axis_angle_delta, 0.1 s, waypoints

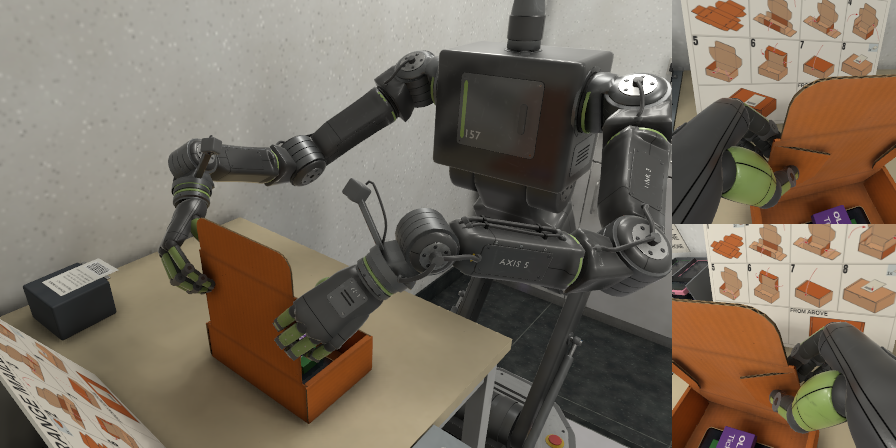R 658 -174 968, -8 71 -70, 100 5 -7, 2, tips 15 40 122, 20 57 125, 4 58 124, -13 59 121, -28 56 110. L 655 -4 966, -1 -71 -71, -100 -5 7, 2, tips 16 -40 122, 21 -57 125, 4 -58 125, -12 -62 120, -28 -55 109. Base. Camera 1034 439 1402, -66 -61 -44, -67 74 -2

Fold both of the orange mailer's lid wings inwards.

right position: -1.0 -0.6 0.0; rotation: -0.28 0.94 -0.18 1.7; gripper: 0.0; thumb: 0.0 0.0 -0.1; index: -0.1 0.0 0.0; middle: 0.0 0.0 0.0; ring: 0.0 0.1 0.0; little: 0.0 0.1 0.0
left position: -1.1 0.4 -0.1; rotation: 0.07 0.99 0.11 1.8; gripper: 0.0; thumb: -0.1 0.1 0.0; index: 0.0 -0.1 0.0; middle: 0.0 0.0 -0.1; ring: 0.0 0.0 0.0; little: 0.0 -0.1 0.0
base: 0.0 0.0 0.0
